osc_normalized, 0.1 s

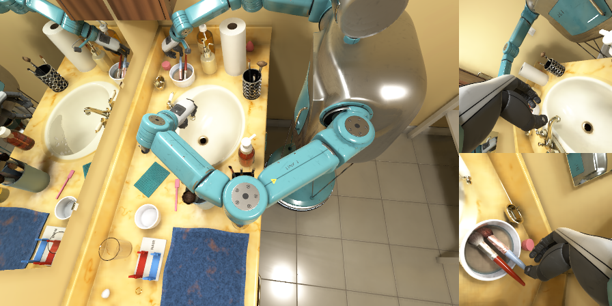R 714 -268 103, -4 -38 -92, 99 13 -10, 19, tips 15 30 125, 21 63 125, 4 64 126. L 528 156 229, 18 -28 -94, 33 92 -21, 28, tips 15 -25 124, 21 -68 125, 4 -68 125. Base. Camera 274 541 859, 14 -40 -91, -98 -15 -8

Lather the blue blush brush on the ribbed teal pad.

[0.002, -0.002, -0.013, -0.018, -0.011, -0.021, 0.61, 0.000, 0.000, 0.000, 0.000, 0.000, 0.000, 0.000, 0.000, 0.000, 0.000, 0.000, 0.000, 0.000, 0.000, 0.000, 0.42, 0.000, 0.000, 0.000, 0.000, 0.000, 0.000, 0.000, 0.000, 0.000, 0.000, 0.000, 0.000]
